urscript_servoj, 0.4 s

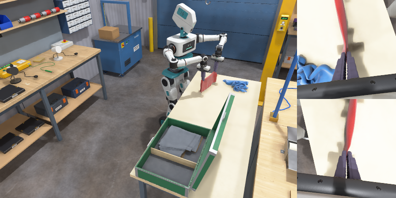R joints 87 38 -84 102 -88 89 -31, 456 -126 162, 0 12 -99, 100 9 1, 4. L joints 96 40 -95 108 -84 80 -17, 435 121 161, 2 -13 -99, -100 -9 -1, 4. Torso joints 378. Base. Camera 1583 -1857 1319, -62 54 -57, 67 74 -4
servoj([1.5268, 0.6670, -1.4635, 1.7815, -1.5338, 1.5462, -0.5441]) # right
rq_move(247) # right
servoj([1.6778, 0.6998, -1.6544, 1.8901, -1.4636, 1.3997, -0.3030]) # left
rq_move(246) # left
set_torso([0.378])
set_base([0.000, 0.000, 0.0000])

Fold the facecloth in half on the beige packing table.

servoj([1.5308, 0.6425, -1.4641, 1.6235, -1.5418, 1.5629, -0.7437]) # right
rq_move(255) # right
servoj([1.6710, 0.6079, -1.6501, 1.7909, -1.4756, 1.3910, -0.2355]) # left
rq_move(247) # left
set_base([0.000, 0.000, -0.0002])
